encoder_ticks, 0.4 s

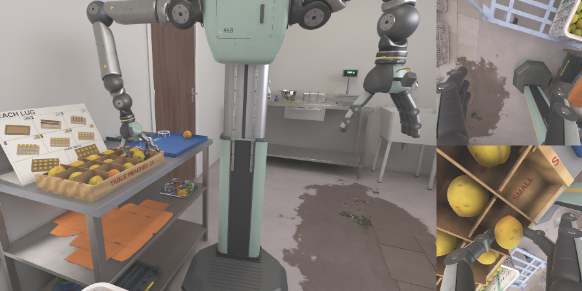R joints -21 94 -54 115 -20 -10 -23, 119 -448 78, -11 17 -98, -52 83 20, 42, tips 0 -31 145, 23 87 141, 0 28 146, -23 87 142. L joints -44 130 17 120 -47 9 -125, 431 364 304, 0 0 -100, 0 -100 0, 126, tips 0 76 145, 23 -74 147, 0 -74 147, -23 -74 147. Torso joints 937. Base. Camera 1098 89 421, -95 -17 -27, -18 98 2
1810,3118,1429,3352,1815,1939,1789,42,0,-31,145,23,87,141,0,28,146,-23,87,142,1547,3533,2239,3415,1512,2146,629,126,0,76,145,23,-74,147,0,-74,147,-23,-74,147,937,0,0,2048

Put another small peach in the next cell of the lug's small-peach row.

1813,3062,1436,3308,1798,1925,1764,27,0,-19,142,23,88,140,0,10,141,-23,88,140,1546,3534,2240,3414,1513,2147,629,126,0,76,145,23,-74,147,0,-74,147,-23,-74,147,937,0,0,2048
